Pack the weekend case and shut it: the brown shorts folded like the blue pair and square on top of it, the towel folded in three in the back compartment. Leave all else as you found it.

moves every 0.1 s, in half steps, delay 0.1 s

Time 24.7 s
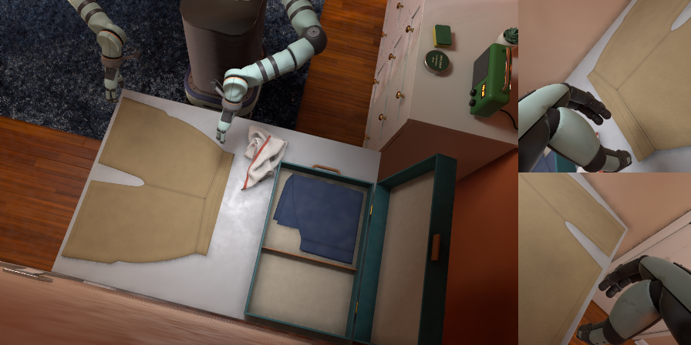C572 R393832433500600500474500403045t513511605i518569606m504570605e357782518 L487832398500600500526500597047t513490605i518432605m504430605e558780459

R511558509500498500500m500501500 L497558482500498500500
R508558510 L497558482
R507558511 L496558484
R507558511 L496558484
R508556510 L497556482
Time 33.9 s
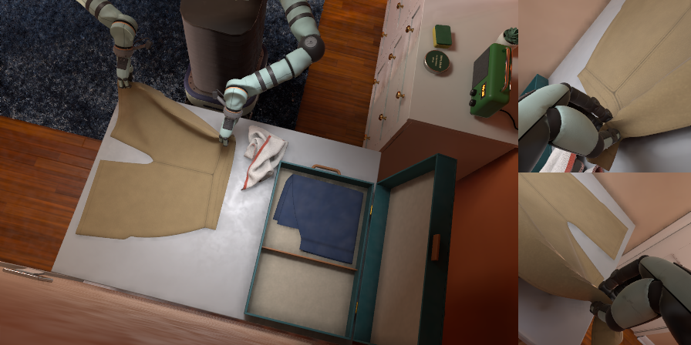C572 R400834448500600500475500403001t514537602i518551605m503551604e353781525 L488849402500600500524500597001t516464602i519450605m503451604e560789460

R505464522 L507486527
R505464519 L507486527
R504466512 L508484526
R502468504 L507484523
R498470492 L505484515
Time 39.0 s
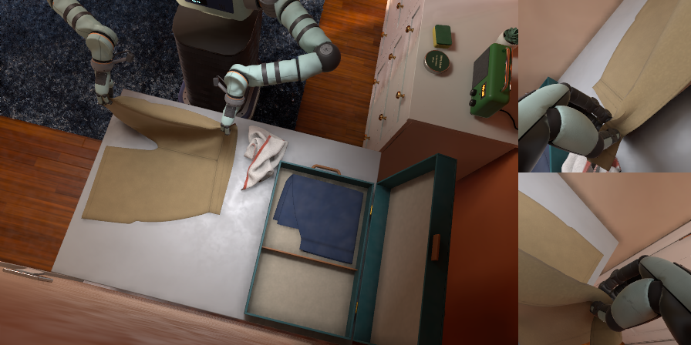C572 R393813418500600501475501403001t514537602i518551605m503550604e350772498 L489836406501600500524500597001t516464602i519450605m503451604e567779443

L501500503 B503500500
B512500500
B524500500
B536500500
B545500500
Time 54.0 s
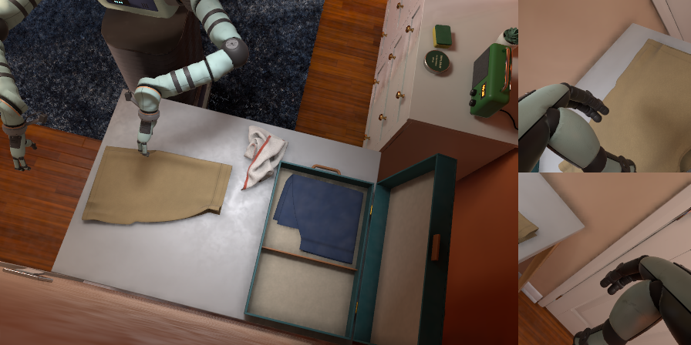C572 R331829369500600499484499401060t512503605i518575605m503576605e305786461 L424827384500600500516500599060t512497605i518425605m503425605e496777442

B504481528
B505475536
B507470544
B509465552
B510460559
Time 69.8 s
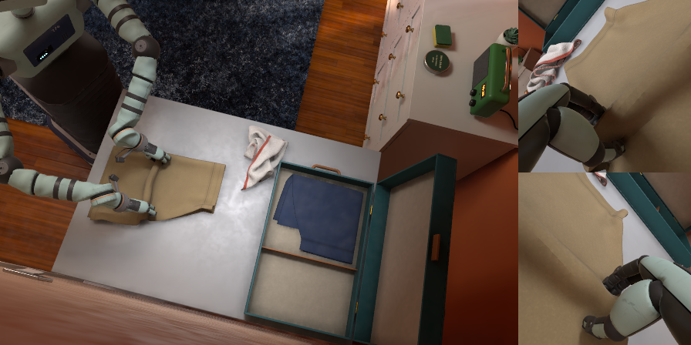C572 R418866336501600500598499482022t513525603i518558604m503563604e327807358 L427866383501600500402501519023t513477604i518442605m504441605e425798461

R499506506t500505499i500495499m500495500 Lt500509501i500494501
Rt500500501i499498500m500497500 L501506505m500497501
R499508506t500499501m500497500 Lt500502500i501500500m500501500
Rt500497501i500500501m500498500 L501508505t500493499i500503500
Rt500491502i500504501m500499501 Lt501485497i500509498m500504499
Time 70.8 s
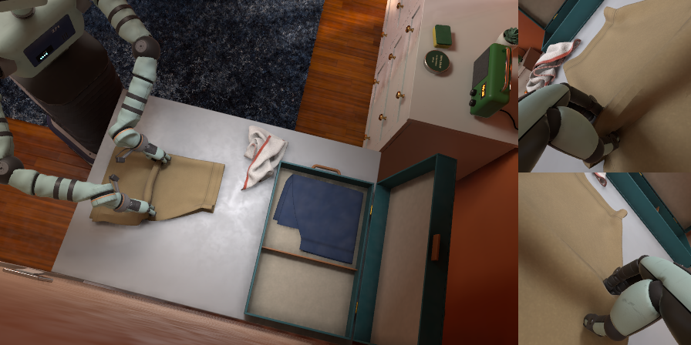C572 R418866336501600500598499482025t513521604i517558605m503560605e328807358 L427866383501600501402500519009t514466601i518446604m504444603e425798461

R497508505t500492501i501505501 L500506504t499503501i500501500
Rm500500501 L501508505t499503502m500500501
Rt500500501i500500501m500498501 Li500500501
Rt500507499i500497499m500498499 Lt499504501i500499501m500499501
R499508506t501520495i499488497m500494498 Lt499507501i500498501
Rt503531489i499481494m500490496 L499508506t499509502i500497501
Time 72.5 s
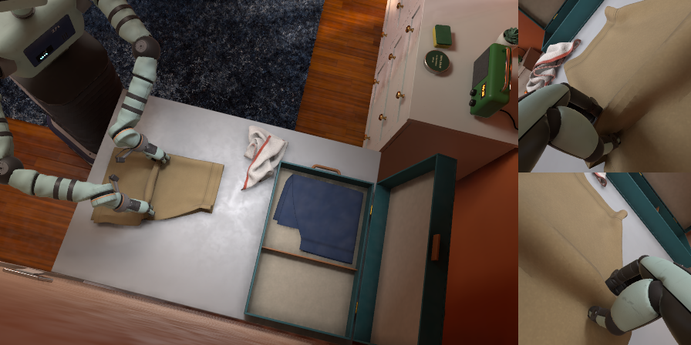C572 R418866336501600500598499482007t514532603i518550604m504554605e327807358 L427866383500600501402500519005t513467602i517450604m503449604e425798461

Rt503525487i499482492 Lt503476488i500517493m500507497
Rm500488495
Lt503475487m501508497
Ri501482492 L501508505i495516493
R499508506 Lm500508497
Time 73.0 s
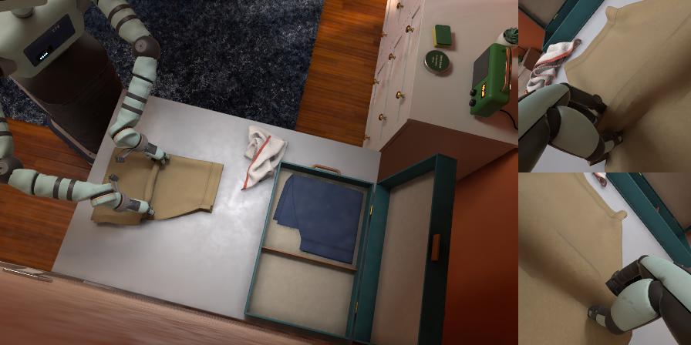C572 R418866336501600500598499482006t514532603i517549604m504552605e327807358 L427866383501600500402500518004t516467603i523452604m504449604e425798461

Rm500488495
Rt503526487 Li497518492
hold
Rt504526487i503482492
Lt502474487
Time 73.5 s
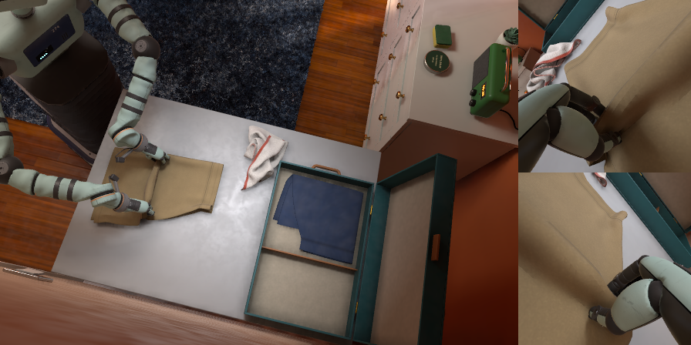C572 R418866336501600500598499482006t513532603i514549604m503552605e327807358 L427866383501600500402500519004t515467603i521451604m503449604e425798461

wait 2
R499504506i502481492 L501502505m501509497
R499498506 L501496505
R497488505 L501488505
R497478505t503527486m500488495 L500478504t501473486
R498472508i500481491 L499472506
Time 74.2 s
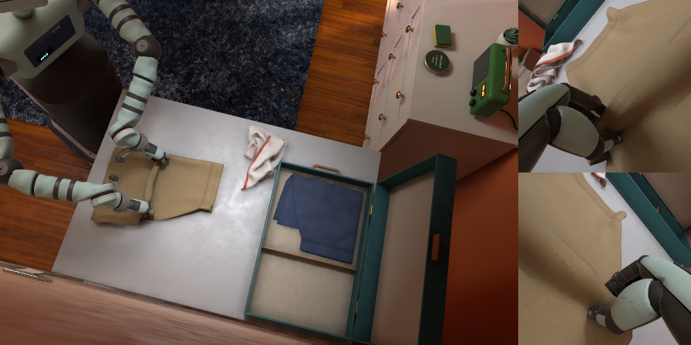C572 R418865335501600500598500482005t514532603i516548605m504551605e327806357 L427865383500600501402500518004t516467603i522451605m504450605e426797461

R499470509 L500470507
R500468507 L501470505i495519492m500510496
R499468506i499481491 L501470505
R499470506 L500470507
R500470507t502528486 L500470504i499521491
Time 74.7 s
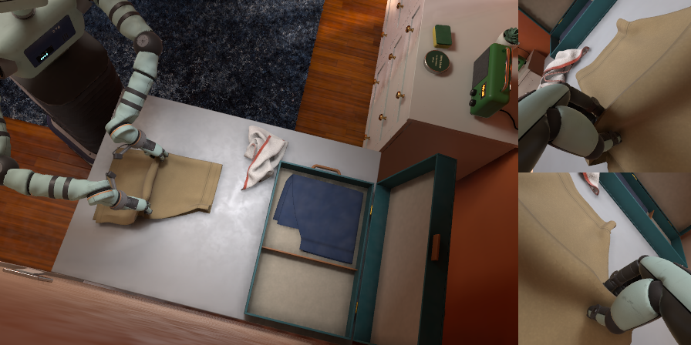C572 R418856335501600500598500482004t514532603i518548605m503549605e326802356 L427856383500600501402500519004t514467603i517450605m503450605e427792462

R500470507 L501470505t503473486
R499470506m501489495 L500470507
R499470506i500480491 L500470504t503472485m501510495
R499470506 L501470505i499521490
R499470506t503528485 L501470505
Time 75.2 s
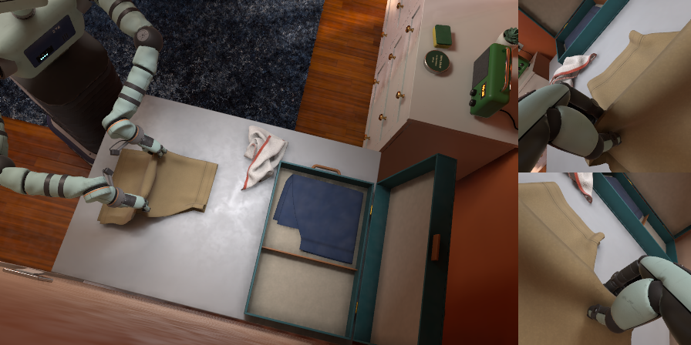C572 R418848335501600500598500482004t514532603i517548605m503549605e326798355 L427848382500600501402500519004t514467603i517450605m503450605e428787463

R500470507t503529485 L501470505
R500470507i500479490m501488495 L500470507
R500470504 L499472506
R500472504 L500474504
R499476506 L501474505
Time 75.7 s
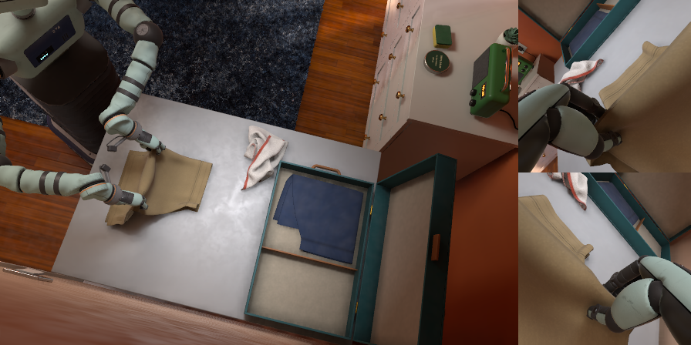C572 R418839335500600500598500482004t514532604i517548605m502548605e326794355 L427839383500600501402500519004t514467603i519450605m503450605e429782464

R499482506t503530484 L501480505
R501486505 L501486505
hold
R500498507
R499500506
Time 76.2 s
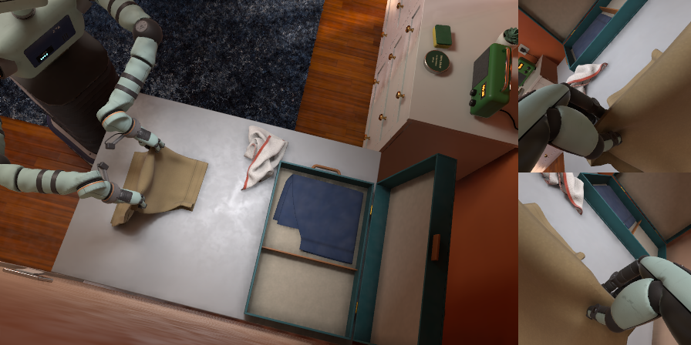C572 R418835335500600500598500482003t515531604i518548605m502548605e326792355 L427834383500600501402500519004t515467603i519450605m503450605e429780464

hold
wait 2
R499500509
R501500510
hold
hold
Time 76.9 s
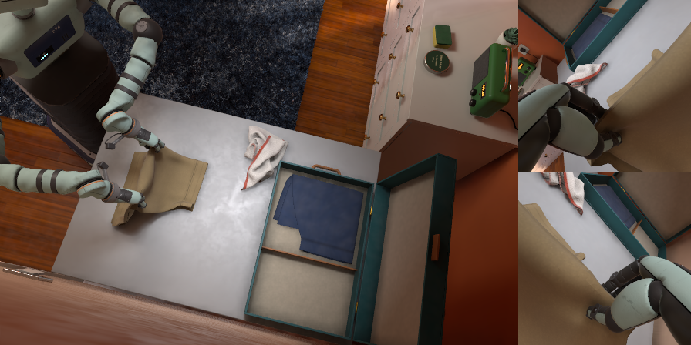C572 R418835336500600500598500482003t515531604i518548605m502548605e326791355 L427835383500600501402500519004t515467603i519450605m503450605e429780464

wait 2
R499496506498500499500 L500496507
R499486506e484500500 L500486507e454496465
R499474506e485492505 L499474506498500499500e448486466
R498462508e489486510 L499464506e443480467
R497458510e490482513 L498460508e441478466
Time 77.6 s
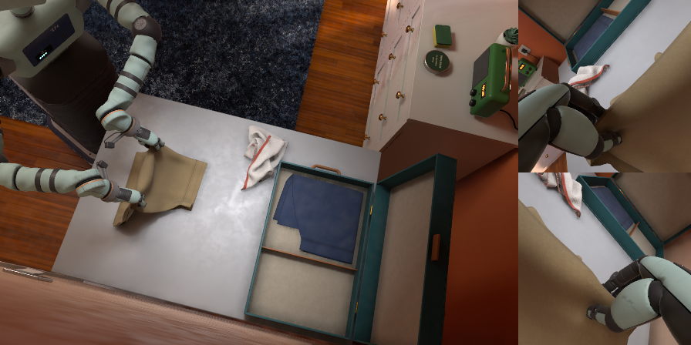C572 R418831335501600500598499482003t515531604i518548605m502548605e325789355 L427831382501600500402501518004t515467603i519450605m503450605e428776465

R499452509e490478513 L500452507e438474467
R500452507e492478514 L500452507e438476467
R501460505498500499500e492476514 L499460506e436478466
R500460504e490474513 L499460506498502499500e435476465
R499458506m502489494e492472514 L498460508e435476465
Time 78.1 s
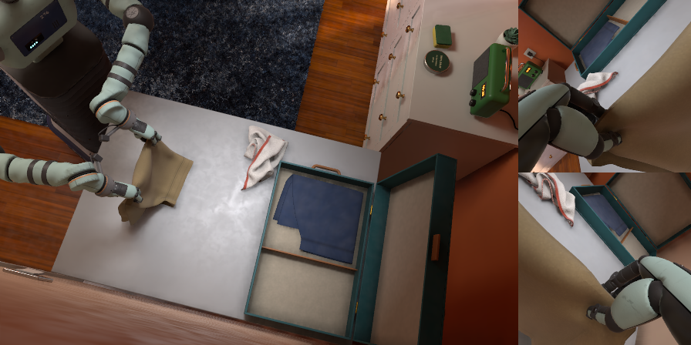C572 R418818336501600499598498482003t515531604i518548605m502548605e326779360 L427818383501600500402501518004t515467603i519450605m503450605e424766466

R498460508e494472513 L493460508e433476464
R499460506e494472513 L493460508500502500500e432474461
R500464507e497474512 L493464508500504500500e432476461
R499462506e497472512 L489464507e432476461
R499458506e497468512 L487460506499504502500e431474460
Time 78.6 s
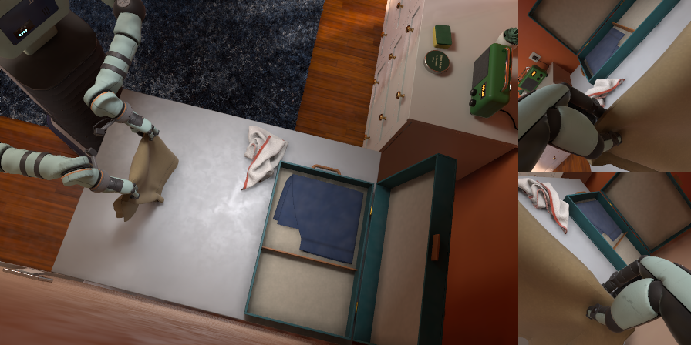C572 R418807336502600499598498482003t515531604i518548605m502548605e328769365 L427807383501600500402501519004t515467603i519450605m503450605e420757468

R498458508e497468512 L486460508e429474459
R498458508e499468513 L483458508500506500500e429472459
R499458509499500502500e499466513 L481458507e427470458
R498462508e500466512 L480462506499508502500e427472458
R498458508e500466512 L478458505e426470457
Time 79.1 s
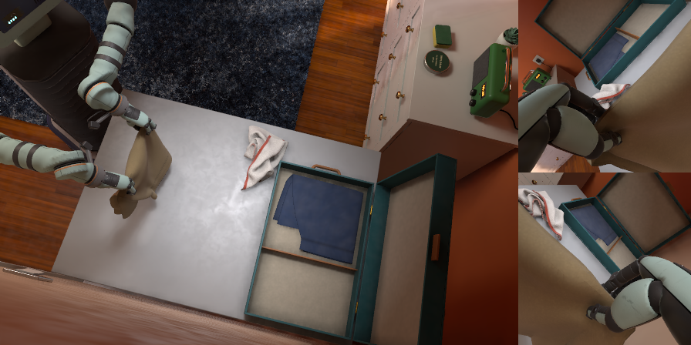C572 R418795336501600499598499482003t515531604i518548605m502548605e330758369 L426795383501600500402501519004t515467603i519450605m503450605e416748469

R499456506e500464512 L476456504e424468456
R498460508e501464510 L475458506e424468456
R496460507502500501500e499464509 L473460507e424468456
R498464508e499468509 L472460504497510501500e424470456
R498472508e499472509 L472468504e424476456
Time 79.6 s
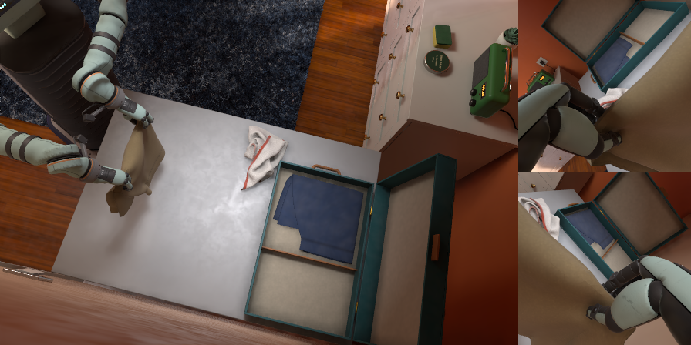C572 R418783336501600500598499482003t515531604i518548605m502548605e332747374 L426783382500600501402500519004t515467603i519450605m503450605e412739469

R498480508e499478506 L472476504e422480455
Re496492502 L472486504e428488454
Le432494454
hold
R496496507
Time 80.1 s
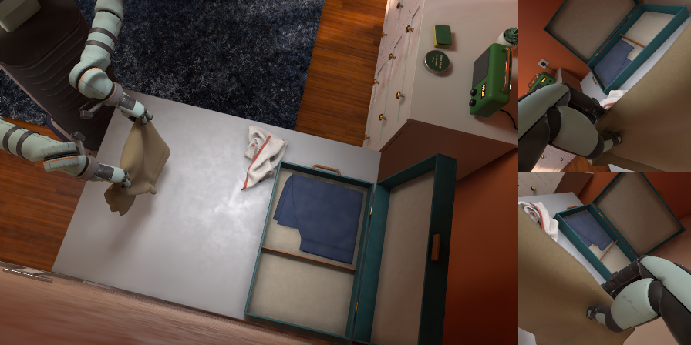C572 R418780336501600501598500482003t515531604i518548605m502548605e334742377 L427780382500600501402500519004t515467603i519450605m503450605e409739469

hold
hold
hold
hold
hold
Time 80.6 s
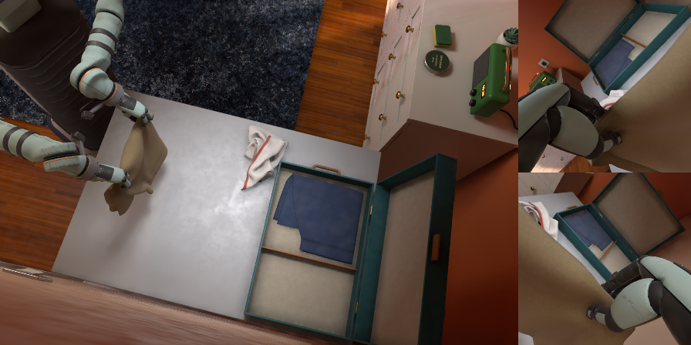C572 R418780336501600500598499482003t515531604i518548605m502548605e333743376 L427780382500600501402500519004t515467603i519450605m503450605e410739469

hold
hold
hold
hold
hold
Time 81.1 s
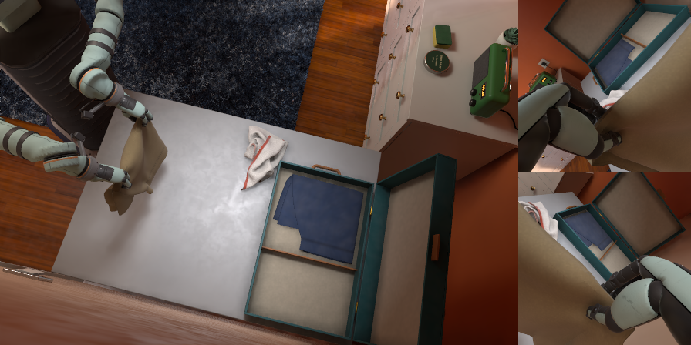C572 R418780336501600500598499482003t515531604i518548605m502548605e333743376 L427780382500600501402500519004t515467603i519450605m503450605e410739469

hold
hold
hold
hold
hold
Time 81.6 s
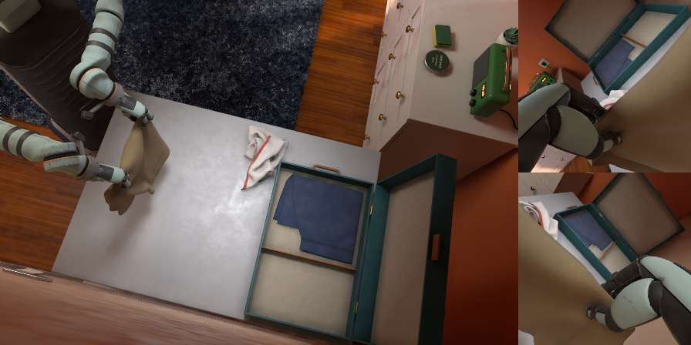C572 R418780336501600500598499482003t515531604i518548605m502548605e333743376 L427780382500600501402500519004t515467603i519450605m503450605e410739469

hold
hold
hold
hold
hold
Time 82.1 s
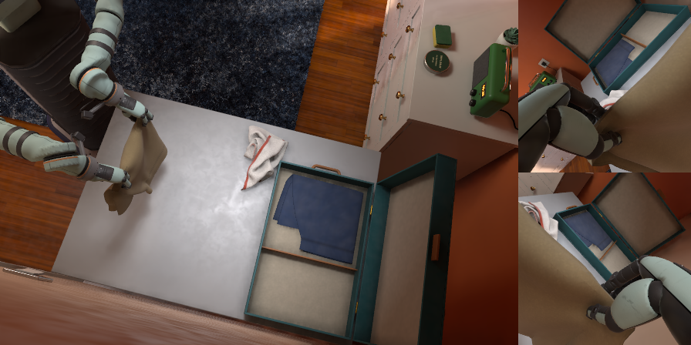C572 R418780336501600500598499482003t515531604i518548605m502548605e333743376 L427780382500600501402500519004t515467603i519450605m503450605e410739469

hold
hold
hold
hold
hold
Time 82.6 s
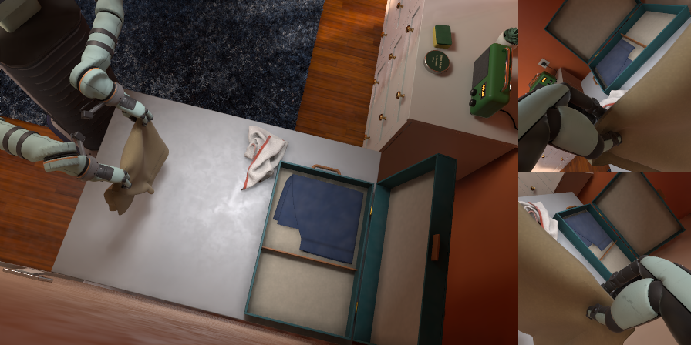C572 R418780336501600500598499482003t515531604i518548605m502548605e333743376 L427780382500600501402500519004t515467603i519450605m503450605e410739469

hold
hold
hold
hold
hold
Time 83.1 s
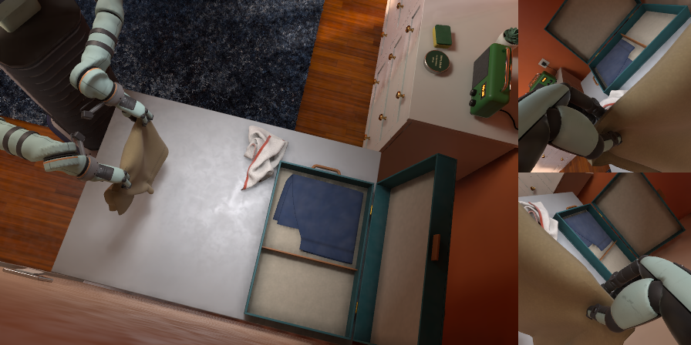C572 R418780336501600500598499482003t515531604i518548605m502548605e333743376 L427780382500600501402500519004t515467603i519450605m503450605e410739469

hold
B500502497
B499508490
L469492505 B497517480
B496526469
L442482511 B496535457
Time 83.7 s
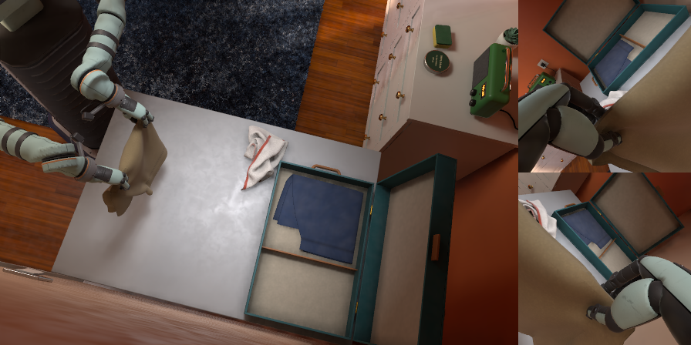C572 R417780335500600501598500479003t515531604i518548605m502548605e331743378 L428781381500600502402500519004t515467603i519451605m503450605e410739470

R472480527 L405468510493524500500 B498542447
R487460544 L391464511490532501500 B496546443
R516448554494490491500 L400470510492532502500 B494549439
R537450555495486490500i498479490 L422480509t499472485 B493552433
R539466540 L443490505 B493556429
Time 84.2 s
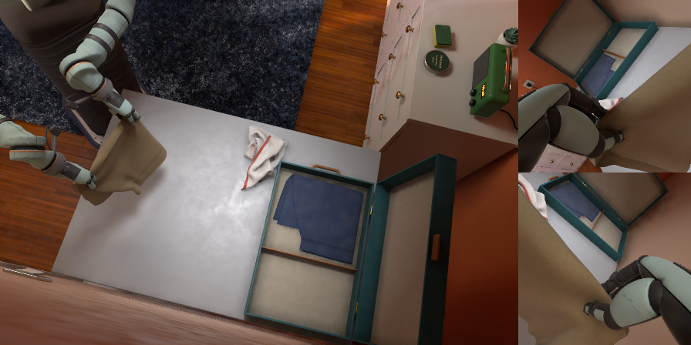C572 R393781338498600501590502457001t519533604i518548605m502544604e317745396 L416779384500600500409500541003t518466603i519451605m503452604e418739472

R521484522495492497500 L464494506496512502500 B493559426
R508492514i499478489 L478494513 B493561423
R493504503500500500500t499529484 L485500510500504500500 B490565422
R478518489504504500500 L516512496503492499500 B491564423
R474526477504506500500 L527518479504488498500 B493561425
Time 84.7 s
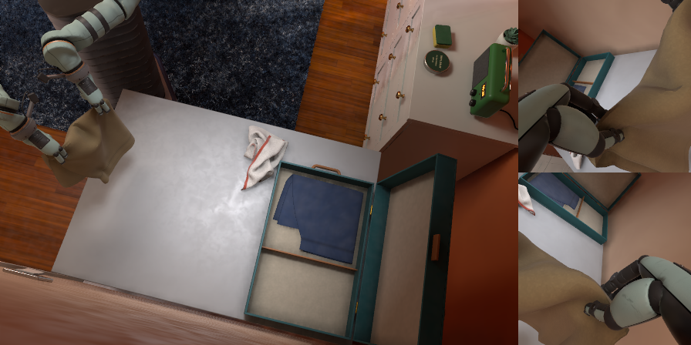C572 R374776355501600498578498437001t519533604i517547605m503544603e313744429 L397777392499600498429500570002t519466603i519451605m503453604e424738471

R485524475 L529522471504488498500 B494558428
R494516482 L516514477 B495555432
R500504493 L505504489 B495550437
R501496503 L502496501 B495545444
R499494509 B495539452
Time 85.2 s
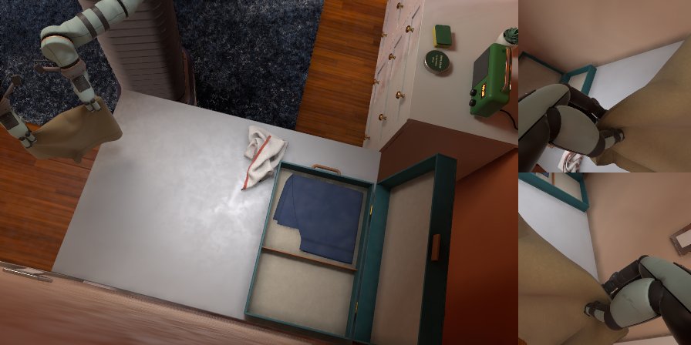C572 R351780368501600500556500417001t518533604i518547605m503544603e319743458 L390780394500600501444499583002t519466603i519451605m503453604e428737471

B495533460
B496525469
L498504499 B498517479
B499509489
B500504497
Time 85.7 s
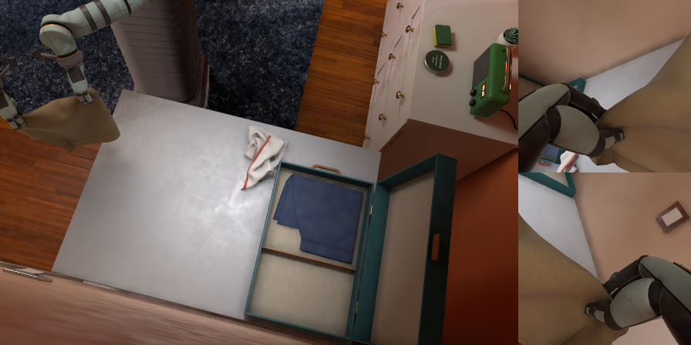C572 R344779380500600499544499410001t518533604i518548605m503544603e324743472 L386779400500600500456500590002t519466603i519451605m503453604e433737470

B501504500
B503510500
B505516500
B507521499
B508527499
